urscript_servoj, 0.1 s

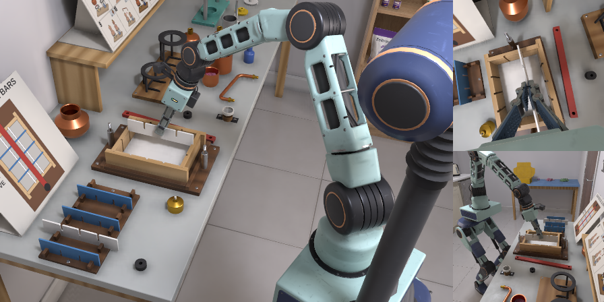R joints 33 39 26 94 -6 33 -31, 639 -91 864, 34 14 -93, 36 -93 -1, 3. Torso joints 277. Base. Camera -145 747 1807, 41 -62 -67, -80 -60 6
servoj([0.5745, 0.6752, 0.4547, 1.6369, -0.1012, 0.5764, -0.5452])
rq_move(249)
set_torso([0.277])
set_base([0.000, 0.000, 0.0000])

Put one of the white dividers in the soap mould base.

servoj([0.5493, 0.6853, 0.4351, 1.6194, -0.1155, 0.5913, -0.5272])
rq_move(255)
